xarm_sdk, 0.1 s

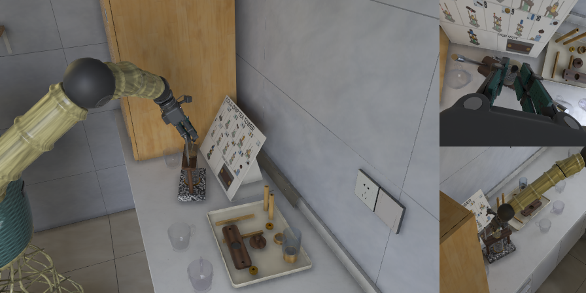R 794 104 1036, 43 -6 -90, -11 -99 1, 25. Camera 519 -1140 1775, 26 81 -53, 94 -33 -4
arm.set_servo_cartesian([793.9, 104.2, 1035.6, 179.4, -25.6, -6.2])
arm.set_gripper_position(189)

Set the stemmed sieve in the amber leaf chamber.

arm.set_servo_cartesian([793.2, 104.1, 1043.3, 179.5, -26.1, -6.3])
arm.set_gripper_position(493)
